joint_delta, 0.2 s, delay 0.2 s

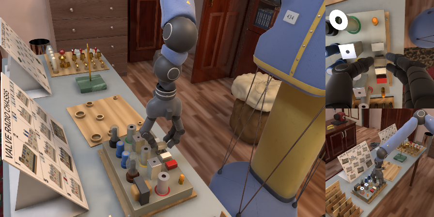R joints 110 6 -128 94 -53 17 7, 764 68 101, -1 0 -100, -99 16 1, 28, tips 0 -25 177, 15 23 178, -15 28 178. Torso joints 720. Base. Camera 1089 617 651, -42 -72 -55, -89 46 8

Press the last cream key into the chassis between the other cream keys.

R496506502495503507471485t500509497i500494498m500492498 T499 B500500500
